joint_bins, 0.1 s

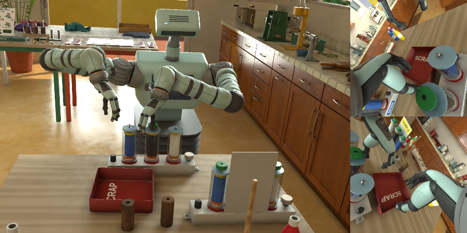R joints 89 92 -55 113 120 -76 38, 518 -263 1050, 0 1 -100, 87 50 0, 48, tips 13 9 104, 20 70 105, 5 69 106. L joints 96 18 -52 91 88 -107 85, 507 -132 990, -1 0 -100, -83 55 1, 41, tips 10 -14 104, 20 -68 105, 5 -68 105. Torso joints 173. Base. Camera 1698 -222 1518, -92 14 -37, 13 99 7

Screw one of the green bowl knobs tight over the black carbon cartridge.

128 128 128 128 128 128 128 153 128 128 128 128 128 128 128 128 128 127 125 129 131 128 122 135 132 128 130 128 128 128 128 128 128 128 128 128 128 128
